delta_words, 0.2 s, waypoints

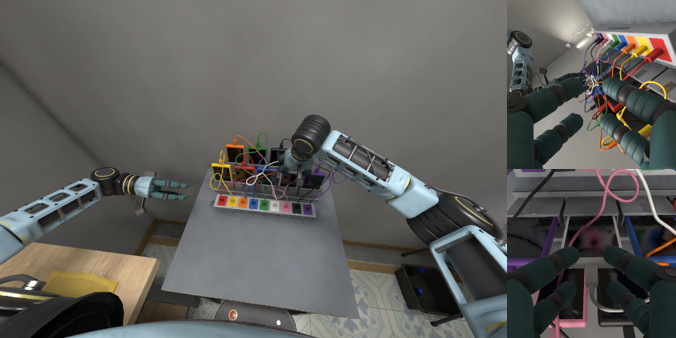R 137 439 389, 4 93 36, -99 0 12, 20, tips 18 -18 131, 19 18 131, -19 22 132, -19 -22 132. L -228 458 311, 97 23 -1, -18 78 60, 16, tips 19 17 130, 19 -16 130, -19 -16 130, -19 16 129. Base. Camera 623, 0 75 67, 100 0 0

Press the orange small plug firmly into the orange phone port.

R up 7 near 4 tipaway 0 open 1t500500500i500500500m500497500r500504499 L right 52 up 33 away 10 ccw 4 tipleft 10 close 16t500482492i500525487m500524487r500476487 B500500500
